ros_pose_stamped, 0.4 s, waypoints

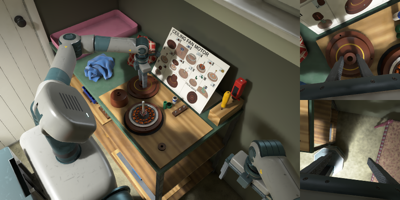R 448 -336 245, 0 0 -100, 0 -100 0, 128. L 610 417 50, 0 0 -100, -26 -97 0, 44. Base. Camera 28 -390 1075, 40 51 -76, 79 -62 0
right_pose: {position: {x: 0.4476, y: -0.3358, z: 0.2450}, orientation: {x: -1.000, y: 0.001, z: 0.000, w: 0.001}}
right_gripper: {position: 0.1280}
left_pose: {position: {x: 0.6101, y: 0.4169, z: 0.0498}, orientation: {x: -0.991, y: 0.132, z: 0.000, w: 0.001}}
left_gripper: {position: 0.0443}
base: {forward: 0.0000, left: 0.0000, turn_left: 0.000}

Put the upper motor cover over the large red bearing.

right_pose: {position: {x: 0.4477, y: -0.3357, z: 0.2450}, orientation: {x: -1.000, y: 0.001, z: 0.000, w: 0.001}}
left_pose: {position: {x: 0.5831, y: 0.3790, z: 0.1673}, orientation: {x: -0.991, y: 0.131, z: 0.000, w: 0.001}}
left_gripper: {position: 0.0348}
